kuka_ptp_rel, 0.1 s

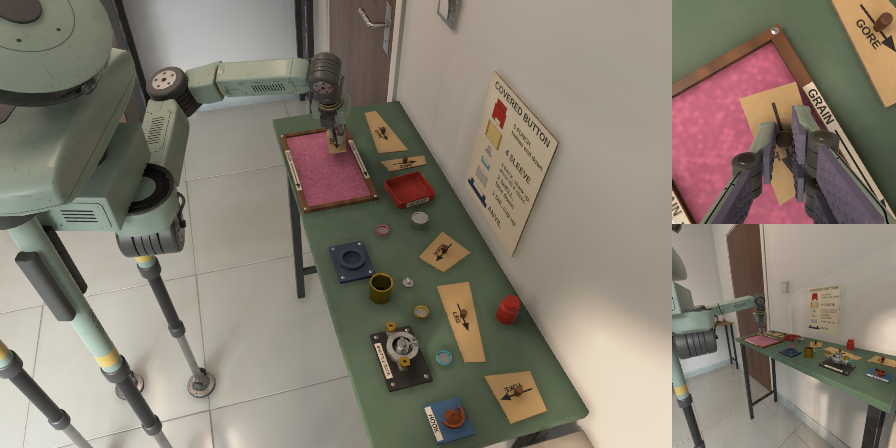R joints -99 99 75 108 100 99 -82, 580 414 921, 10 38 -92, 97 -26 0, 11. Torso joints 583. Base. Camera 591 -670 1740, -1 68 -73, 100 2 1

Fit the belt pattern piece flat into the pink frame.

PTP_REL {A1 0.50, A2 -0.04, A3 0.69, A4 -2.15, A5 0.49, A6 0.13, A7 -1.38}
GRIP(0.0)
